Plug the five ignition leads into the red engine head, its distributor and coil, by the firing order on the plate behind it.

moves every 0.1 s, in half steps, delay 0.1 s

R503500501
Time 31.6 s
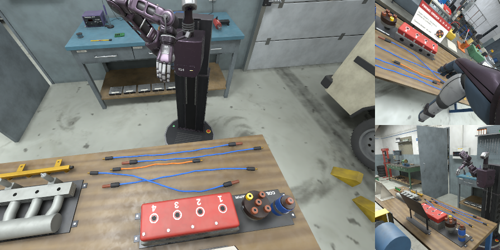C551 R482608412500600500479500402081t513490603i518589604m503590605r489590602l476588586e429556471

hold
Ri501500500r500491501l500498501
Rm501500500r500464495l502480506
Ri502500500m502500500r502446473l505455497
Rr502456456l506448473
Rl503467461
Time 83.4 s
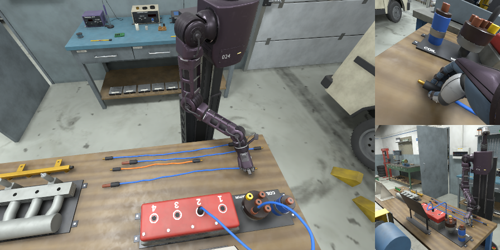C551 R578698342536593500500500400011t512526604i520550605m505550604r492534553l482533548e506640401

R499424494486482513500t501511497i499493498m500496499r500500498e462494460
R501424493481476515500m500496498r500500498l500500498e463492457
R501432493480472518500t502513495i498492497m500494497r500500498l500500498
R502442495478472519500t502515495i498491497m500493497r500500498
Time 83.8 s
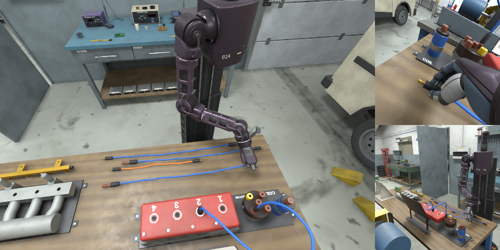C551 R577684341530595495511491401010t512527604i520549605m505549604r492534551l483533546e500639395

R504450498478474519500t502516494i498490496r500500498l500501498e490496487
R506452499477474517500t502517494i499489496m499492497r500501498
R508456499478474519500
R508462499478474519500
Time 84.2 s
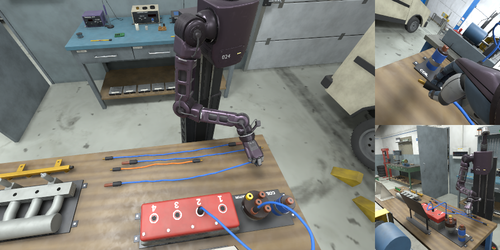C551 R577673340519597484532479408009t512527604i519548605m506548604r492534549l482534544e497638391

R511464500475474518500
R510468502475476518500t502518494i498491497r500501499l500501499
R512468501476476520500
R512472501476476520500t502512496i498494498m500496498
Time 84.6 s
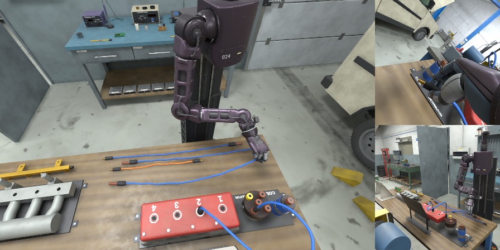C551 R578666339511595471551469419009t512527604i521547605m505548604r492535548l482534543e495636386

R512474501476476520500
R514476502476478520500
R514478502476478520500
R516480502474478520500
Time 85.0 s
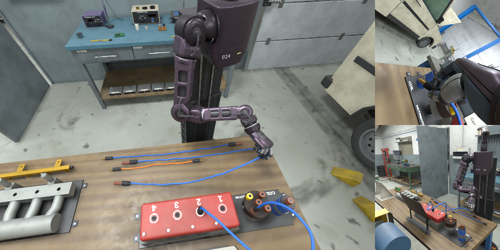C551 R580661338505591458566465433009t513526604i520548605m506548604r492536547l482535543e495635382

R513482501474478520500
R515484500477480521500
R515486500479480521500e506488473
R513490501481484517500e505490476
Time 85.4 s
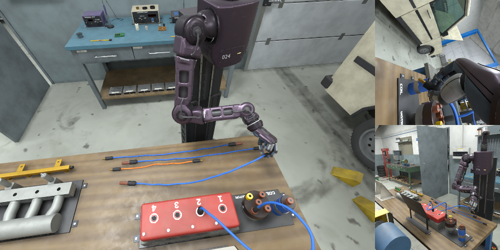C551 R583656338500581441581466453010t514526604i520549606m506548604r492536547l482535543e496633378

R508494499485488511500t499513496i499492497
R506496499492494506500t499512496
Rt499514496i498491497m499495498
Rt500516495m499494497
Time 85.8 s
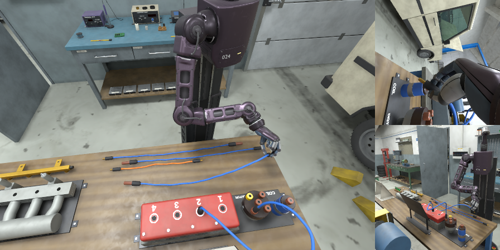C551 R584654337498574433588469463010t513526604i520548605m506548604r492536547l482535543e497632374

Rt500514495i498492497m499495497
Rt500516495i498491497m500494497
Rt500518494i498490496
Rt500512496i499493497m500496498
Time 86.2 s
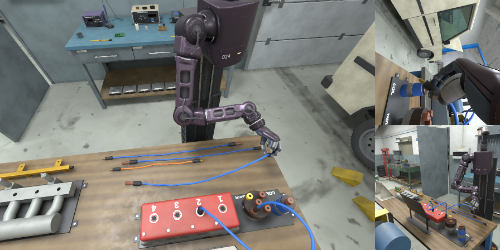C551 R585654337498574433588469464009t513526604i520548606m505548604r492536547l482535543e497632374

R502500504
Rt499512496
R502500504
Rt499513496
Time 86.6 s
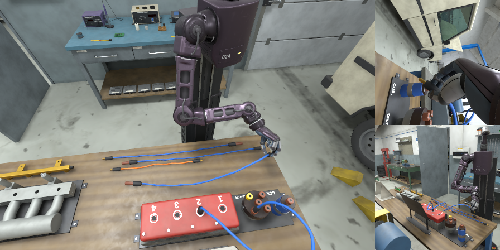C551 R584654337498574433588469463010t513526604i520548605m505548604r492536547l482535543e497632374

hold
Rt500514495i499492497
Rt500516495i498491497m499494497
Rt500518494i498490497
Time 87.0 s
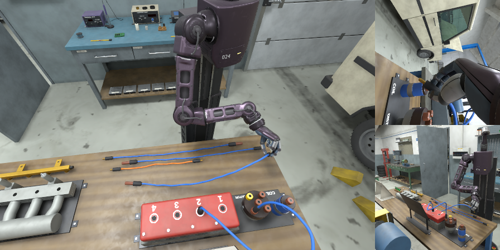C551 R584654337498574433588469463010t513526604i520548605m505548604r492536547l482535543e497632374

B500499500
Ri498490496 B502492503
B506481508
B510468513
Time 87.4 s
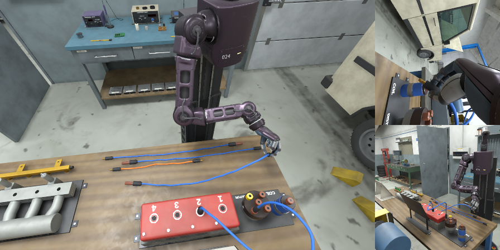C551 R584654337498574433588469463009t512527604i520548606m505548604r492536547l482535543e496632374

B514457516
B516449519
Rt500514495i499492497 B518445521
Rt500511497i499493498m500496498 B518444521
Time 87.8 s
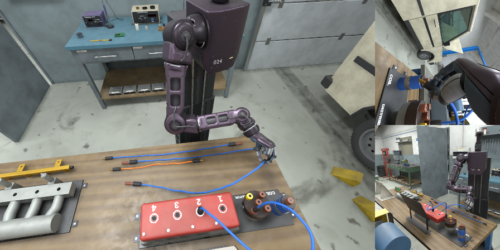C551 R577654330501574433589469467009t512527604i519548605m504548604r492536547l482535543e487632361

B517447520
B515453518
Rt501512496i499493497 B512463514
B508475509
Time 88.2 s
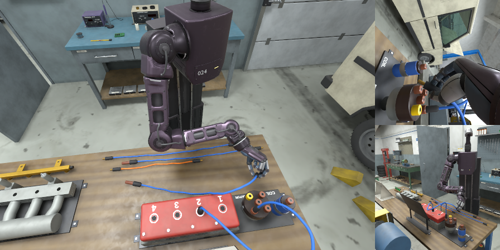C551 R565654314506574433591469473010t511526604i519548606m505548604r492536547l482535543e475632342

B504489505
hold
hold
hold
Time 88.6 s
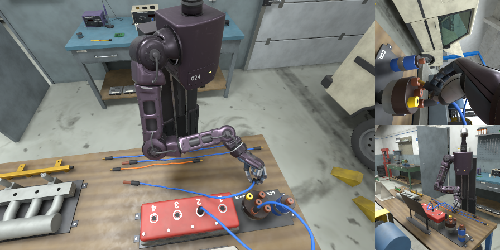C551 R563654310507574433592469475010t512526604i520548605m505548604r492536547l482535543e472632336

hold
hold
hold
hold
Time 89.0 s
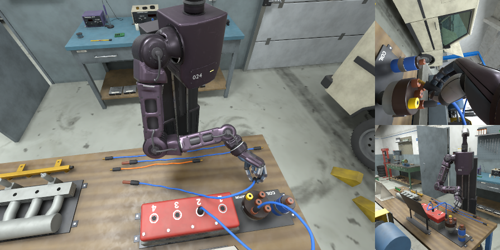C551 R562654310507574433592469475010t512526604i520548605m505548604r492536547l482535543e471632336

hold
R517494484495494502500
R530490465489486505500
R536490458481482511500
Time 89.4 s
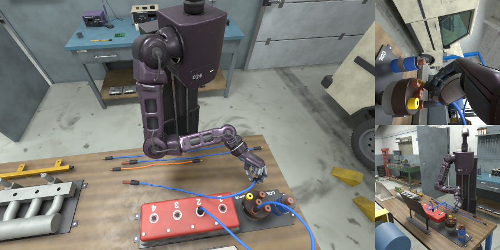C551 R564654309507573432592469476010t512526604i520548605m505548604r492536547l482535543e472632336

R530494465477482517500t501513496m500495497
R523498472474482520500
R518502477474482520500m500496498
R513506481473484523500t500513496
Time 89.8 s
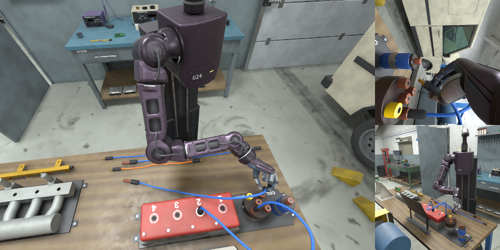C551 R570652301509563423597476492010t512526604i520548605m505548604r492536547l482535543e476628329

R511506480473486523500
R509506481473486523500t499516495i498491497m500495498
R507508477477488521500t500518494i498490496m500494497
R507510471483492516500t500520493i498489496m500493497e512482477
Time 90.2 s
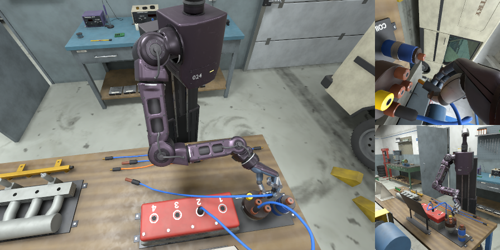C551 R572653297509551414599489504012t513524605i520549605m505548604r492536547l482535543e479625325

R506510469493496510500
R503504477497498503500
hold
hold
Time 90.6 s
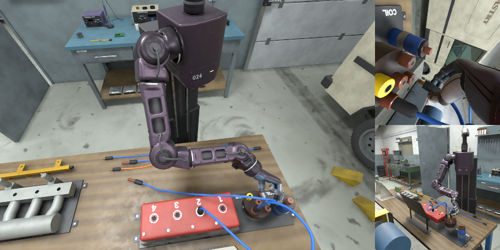C551 R573655291509543410600500510012t513524605i519549606m505549604r492536547l482535543e480622321

R502498504
hold
hold
hold
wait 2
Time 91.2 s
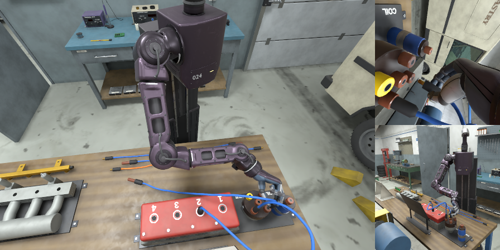C551 R573655290509543410599500510012t513524605i519549606m505549604r492536547l482535543e480622321

R503508503495500509500
R506516504492500517500
R506518504491500515500
R503516503493500510500
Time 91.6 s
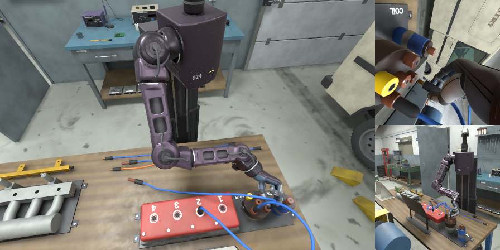C551 R573657290506540409599507510012t513524605i519549606m505549604r492536547l482535543e482622322

R501516502
R502514504t499520493
R502510504
hold
